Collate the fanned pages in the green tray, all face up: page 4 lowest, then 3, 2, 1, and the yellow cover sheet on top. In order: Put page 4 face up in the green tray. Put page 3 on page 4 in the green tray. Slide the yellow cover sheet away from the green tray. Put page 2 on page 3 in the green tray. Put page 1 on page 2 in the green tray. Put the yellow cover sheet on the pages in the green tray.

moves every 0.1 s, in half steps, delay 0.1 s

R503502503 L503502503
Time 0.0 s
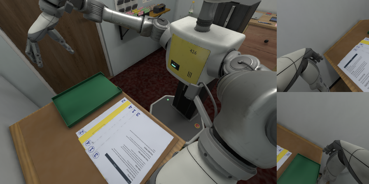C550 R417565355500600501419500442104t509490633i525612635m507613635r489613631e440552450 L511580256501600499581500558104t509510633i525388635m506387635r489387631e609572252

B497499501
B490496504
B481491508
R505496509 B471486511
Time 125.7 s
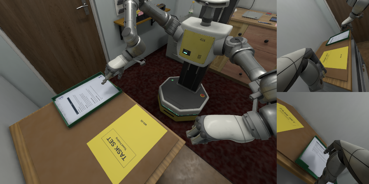C550 R459620377459591495431466436066t509494634i516608636m506547580r489544571e493548477 L541601289476597502597524492000t523452587i519449634m506453580r489457572e632600338

R575506437491494493500
R575506437491494493500
R574504435491494493500
R575504437491494493500e531510446
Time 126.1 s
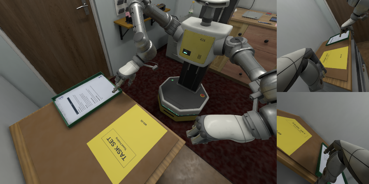C550 R476622362465593488432466435066t509494634i516608636m506547580r489544571e498549466 L541601289476597502597524492000t523452587i519449634m506453580r489457572e632600338

R575504437490494491500e532512445
R575504437490494491500
R571506439493494492500
R569510439493494492500
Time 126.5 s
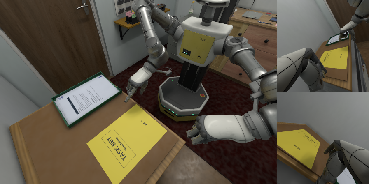C550 R495622345472594481433466434066t509495634i516608636m506547580r489544571e507552452 L542601289476597502597524492000t523452587i519449634m506453580r489457572e632600338

R560518445492494495500
R551528448492496497500
R537538456
R526546462497498499500
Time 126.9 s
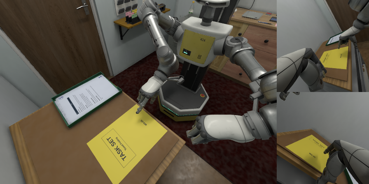C550 R505627334475594477433466434066t509495634i516608636m506547580r489544571e512557444 L542601289476597502597524492000t523452587i519449634m506453580r489457572e632600338

R519544471
R512538481
R505528492
R504520499
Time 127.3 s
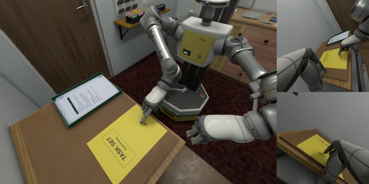C550 R509637328476594476434466434066t509495634i516608636m506547580r489544571e516565436 L542601289476597502597524492000t523452587i519449634m506453580r489457572e632600338

R501512502
R499508503
R499508503
R499508503502500499500i501498500
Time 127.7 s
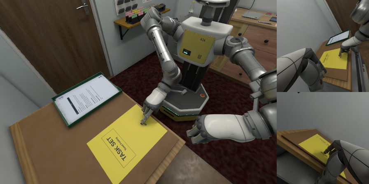C550 R509638328475594475434465434067t509495634i516608635m506547580r489544571e516566435 L542600289476597502597525492000t523452587i519449634m506453580r489457572e632599338

hold
hold
R500510504
R502512506i501497501
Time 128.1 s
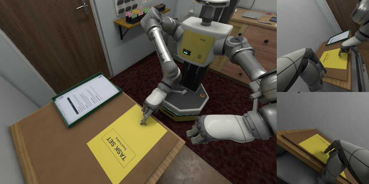C550 R509638328475594475434465434067t509495634i516609635m506547580r489544571e517566435 L542601289476597502597524492000t523452587i519449634m506453580r489457572e632600338

R506514510i501496501
R510516515i501494502
R515512522i501491503
R519510527i500486504
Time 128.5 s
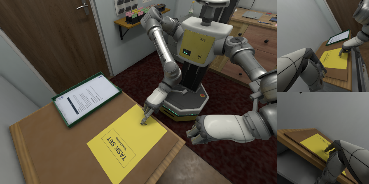C550 R511639329475593475434464434071t509495634i517617632m506547580r489544571e517565436 L542601289476597502597524492000t523452587i519449634m506453580r489457572e632599338

R522508530i500482505
R524508529i500480505
R523508527i500478505
R521508526i500477505
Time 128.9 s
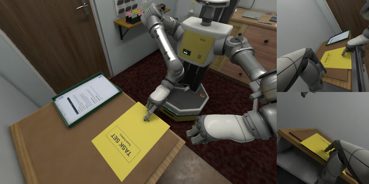C550 R515639334475593474434464434071t509495634i517617632m506547580r489544571e517562437 L542601289476597502597525492000t523452587i519449634m506453580r489457572e632599338

R517510523i500475505
R514508520502500499500i500475505e506492500
R512498515492500507500i501473505
R509488512485500516500i501474505
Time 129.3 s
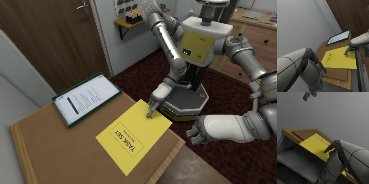C550 R517638338473592473435462435067t509495634i516610634m506547580r489544571e518559438 L541601289476597502597524492000t523452587i519449634m506453580r489457572e632599338

R505490509490500512500i501480503
Ri500495501
Ri499514498
Ri499518498
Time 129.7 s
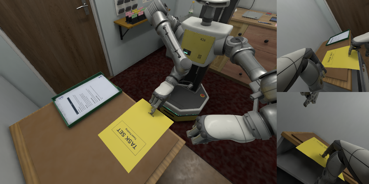C550 R518637338467588467438453437057t509494634i517589638m506547580r489544571e522556438 L542601289476597502597524492000t523452587i519449634m506453580r489457572e632599338

Ri499514498
Ri500506499
Ri500502499
R501498502
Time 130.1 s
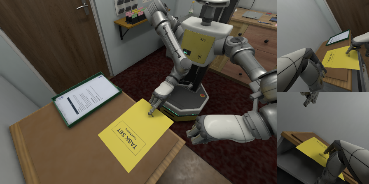C550 R518637338467588467438453437066t509494634i516606636m506547580r489544571e521556438 L542601289476597502597524492000t523452587i519449634m506453580r489457572e632599338

hold
hold
hold
R499502503495500504500t500502500
R499502503492500507500t501506500i500501499
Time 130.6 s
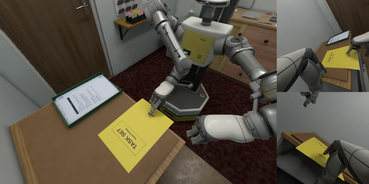C550 R518636338467588467438453437064t509495634i516603637m506547580r489544571e522556438 L542601289476597502597524492000t523452587i519449634m506453580r489457572e632599338

R499502503486500514500t501508500i500497499
R498502501481500518500t502510500i500497499
R500504500478502521500t502510500i500497498
R497504499477502524500t502510500i500496499
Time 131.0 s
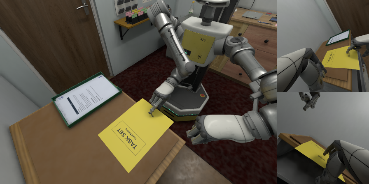C550 R517636338457580457444439444051t511505634i516599636m506547580r489544571e525556436 L542601289476597502597524492000t523452587i519449634m506453580r489457572e632599338

R497504499477500524500t502510500i500493500
R497504499477500524500t502509500i500490500
R497502499479500523500t502509500i500489500
R497500497480500520500t501508500i500490500
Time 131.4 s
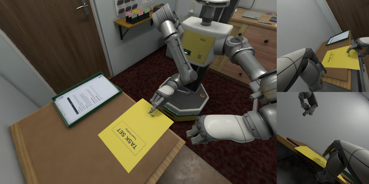C550 R516636336444560444458420457033t513518634i516587636m506547580r489544571e532562429 L542601289476597502597524492000t523452587i519449634m506453580r489457572e632599338

R499500498482500515500t501507500i500491500
R500502500489500511500t501507500i500490500
R499502503494500507500t501507500i500489500
Rt501509500i500489500
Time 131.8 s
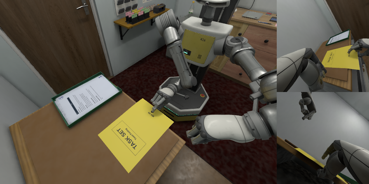C550 R516635335439551439465414464020t515526634i516577636m506547580r489544571e535566427 L542601289476597502597524492000t523452587i519449634m506453580r489457572e632599338

Rt501508500i500493499
Rt500504500i500494499
Ri500498500
R501500502t500502499i500495499m500500499r500500499
Rt500502500i500498500m501500500r500500501
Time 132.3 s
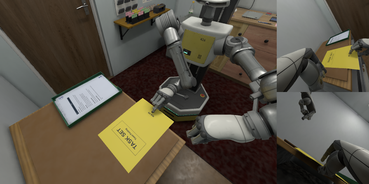C550 R516635335439550438465413465006t516534634i517567635m506547580r489544571e535566426 L542601289476597502597524492000t523452587i519449634m506453580r489457572e632599338

Rt500504500i500496500
Ri500497501m500500501r500500501
Rt501504500i501496500
Rt501504500i501495500
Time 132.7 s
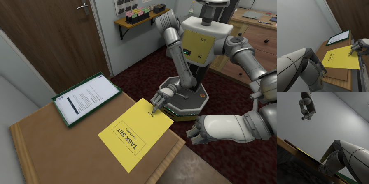C550 R516635335439550438465413465001t516538634i517563636m507547580r489544572e535566426 L542601289476597502597524492000t523452587i519449634m506453580r489457572e632599338

Rt501504500i501494500
Rt500504500i500495500
Rt501504500i501494499
Rt501504500i501493498
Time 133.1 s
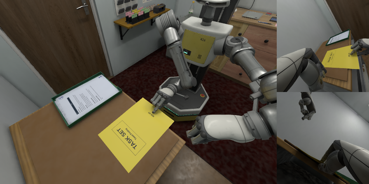C550 R516635335439550438465413465000t517542635i518558636m507547581r489544572e535566426 L542601289476597502597524492000t523452587i519449634m506453580r489457572e632599338

Rt501505500
Rt501506499i500497499
Ri501494498m500500499r500500499
Rt501510497i502489497m500500497r500500498
Rt502514495i503485495m500500496r500500497
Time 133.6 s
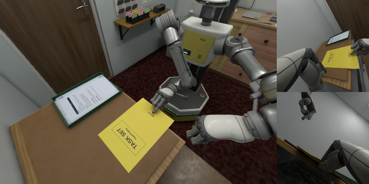C550 R516635335439550438465413465000t517543635i518558636m507547580r489544572e535566426 L542601289476597502597524492000t523452587i519449634m506453580r489457572e632599338

Rt501514495i502484495r500500497
Rt502514495m500500497r500500497
R501496504t502514495m500500497r500500497
R501488504502500499500t502514495m500500497r500500497
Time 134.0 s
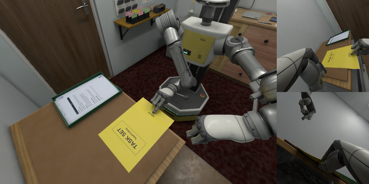C550 R516635335439550438465413465000t517543635i518556636m507547576r489544568e535566426 L542601289476597502597524492000t523452587i519449634m506453580r489457572e632599338

R500472504503502497500t502514495m500500497r500500497
R500454504502502495500t502514495m500500497r500501497
R500434504505500496500t502514495m500500497r500501497
R499418503507500495500t502514495m500500497r500501497
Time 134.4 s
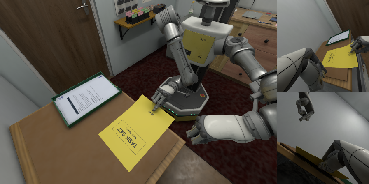C550 R516628336440553440463415463000t517543635i518556636m507547572r489544563e535558431 L542601289476597502597524492000t523452587i519449634m506453580r489457572e632599338

R496404500506500493500t502514495m500501497r500501498
R490398495504498494500t502514495r500501498
R487396494504498494500t502514495m500501498r500502499
R485392493504500494500t502514495m500501499
